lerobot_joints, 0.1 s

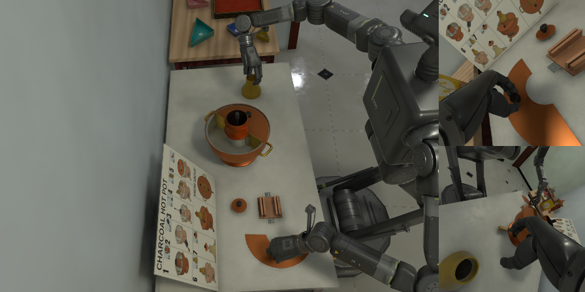R joints 76 65 -84 67 128 -89 -118, 437 -411 901, 12 12 -98, -38 92 7, 66, tips 15 6 124, 24 87 125, 6 88 125, -10 40 66, -22 39 60. L joints 3 56 -29 114 25 -53 41, 396 308 750, 0 0 -100, -100 6 0, 20, tips 15 -28 125, 24 -63 126, 6 -63 125, -10 -40 65, -21 -39 59. Torso joints 304. Base. Camera 547 658 1932, 3 -57 -82, -100 3 -6
{"right_j1.pos": 76.1, "right_j2.pos": 65.4, "right_j3.pos": -83.9, "right_j4.pos": 66.9, "right_j5.pos": 128.1, "right_j6.pos": -88.9, "right_j7.pos": -118.1, "right_grip.pos": 69, "right_thumb_x.pos": 14.9, "right_thumb_y.pos": 6.0, "right_thumb_z.pos": 124.4, "right_index_x.pos": 23.5, "right_index_y.pos": 87.4, "right_index_z.pos": 125.4, "right_middle_x.pos": 6.1, "right_middle_y.pos": 87.5, "right_middle_z.pos": 125.3, "right_ring_x.pos": -9.7, "right_ring_y.pos": 40.0, "right_ring_z.pos": 65.8, "right_little_x.pos": -21.6, "right_little_y.pos": 39.1, "right_little_z.pos": 59.5, "left_j1.pos": 3.2, "left_j2.pos": 56.5, "left_j3.pos": -28.6, "left_j4.pos": 113.9, "left_j5.pos": 24.8, "left_j6.pos": -53.1, "left_j7.pos": 41.2, "left_grip.pos": 21, "left_thumb_x.pos": 15.3, "left_thumb_y.pos": -28.0, "left_thumb_z.pos": 124.9, "left_index_x.pos": 24.0, "left_index_y.pos": -63.2, "left_index_z.pos": 126.2, "left_middle_x.pos": 6.5, "left_middle_y.pos": -63.0, "left_middle_z.pos": 125.4, "left_ring_x.pos": -9.7, "left_ring_y.pos": -39.7, "left_ring_z.pos": 65.5, "left_little_x.pos": -21.3, "left_little_y.pos": -39.1, "left_little_z.pos": 59.4, "t1.pos": 304.2, "forward.pos": 0.0, "left.pos": 0.0, "turn_left.pos": 0.0}

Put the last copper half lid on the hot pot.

{"right_j1.pos": 76.1, "right_j2.pos": 65.4, "right_j3.pos": -83.9, "right_j4.pos": 66.9, "right_j5.pos": 128.1, "right_j6.pos": -88.9, "right_j7.pos": -118.1, "right_grip.pos": 69, "right_thumb_x.pos": 15.0, "right_thumb_y.pos": 6.0, "right_thumb_z.pos": 124.6, "right_index_x.pos": 23.5, "right_index_y.pos": 87.9, "right_index_z.pos": 125.5, "right_middle_x.pos": 6.0, "right_middle_y.pos": 87.9, "right_middle_z.pos": 125.8, "right_ring_x.pos": -9.8, "right_ring_y.pos": 40.0, "right_ring_z.pos": 65.9, "right_little_x.pos": -21.4, "right_little_y.pos": 39.4, "right_little_z.pos": 59.5, "left_j1.pos": 3.2, "left_j2.pos": 56.5, "left_j3.pos": -28.6, "left_j4.pos": 113.9, "left_j5.pos": 24.8, "left_j6.pos": -53.1, "left_j7.pos": 41.2, "left_grip.pos": 18, "left_thumb_x.pos": 15.3, "left_thumb_y.pos": -30.0, "left_thumb_z.pos": 123.9, "left_index_x.pos": 24.0, "left_index_y.pos": -60.2, "left_index_z.pos": 125.2, "left_middle_x.pos": 6.5, "left_middle_y.pos": -62.0, "left_middle_z.pos": 125.4, "left_ring_x.pos": -9.8, "left_ring_y.pos": -39.8, "left_ring_z.pos": 64.9, "left_little_x.pos": -21.1, "left_little_y.pos": -39.1, "left_little_z.pos": 59.4, "t1.pos": 304.2, "forward.pos": 0.0, "left.pos": 0.0, "turn_left.pos": 0.0}
